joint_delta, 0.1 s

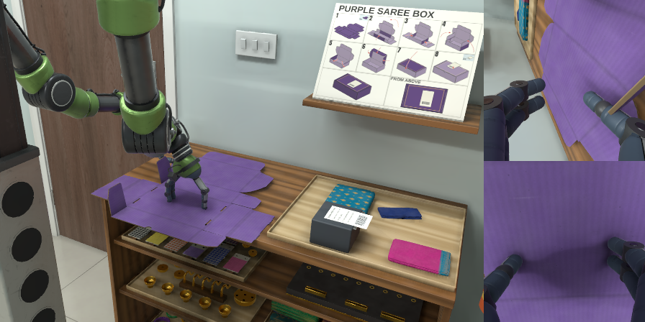R joints -29 15 61 -35 -96 -61, 485 -62 18, 0 1 -100, -5 100 1, 100, tips 0 -59 145, 12 58 147, -12 58 147. L joints -1 23 53 19 -69 -73, 646 67 88, 32 -80 -50, -18 47 -86, 44, tips 0 31 146, 12 -30 147, -12 -30 147. Torso joints 726. Base. Camera -563 -772 715, 82 41 -41, 46 -89 3

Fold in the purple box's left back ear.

R497508471497513520502t500500500i500507499m500499500 L510464570522461478500t500500499i500500500m500500500 T499 B500500500
